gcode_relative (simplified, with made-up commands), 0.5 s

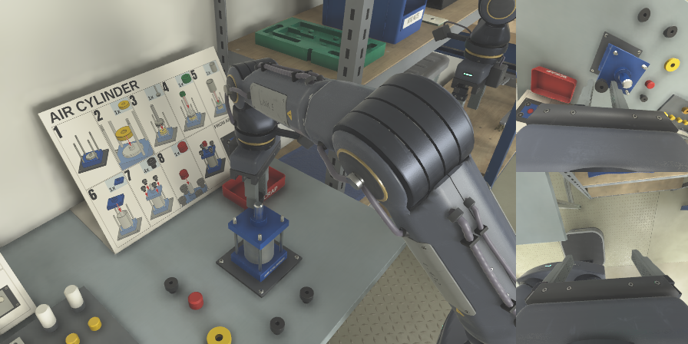R 329 -235 207, 0 0 -100, 0 -100 0, 110. L 531 164 137, 0 0 -100, -31 95 0, 30. Base. Camera 141 588 650, 53 -58 -62, -74 -67 -1

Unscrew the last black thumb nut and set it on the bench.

T2 G91 G1 X0.0 Y-0.3 Z0.4 A0.0 B0.0 C7.0 S0.4
